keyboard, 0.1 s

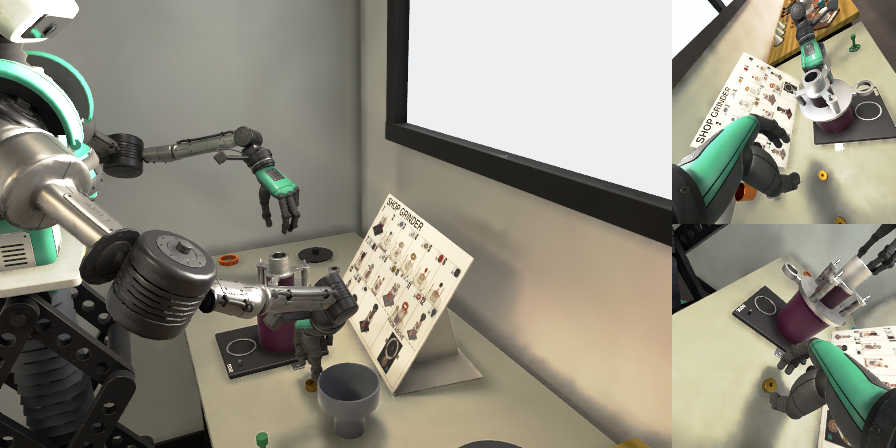R -62 598 835, 0 100 0, -37 0 93, 36, tips 15 21 124, 24 72 125, 6 73 125, -10 40 66, -22 39 60. L -149 432 1168, 0 100 -1, -75 0 66, 47, tips 15 -15 124, 24 -78 125, 6 -78 125, -10 -40 66, -21 -39 60. Base. Camera 651, -1 35 94, 100 2 0

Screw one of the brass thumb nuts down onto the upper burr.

R> x1 L> a1 f5 w11 q1
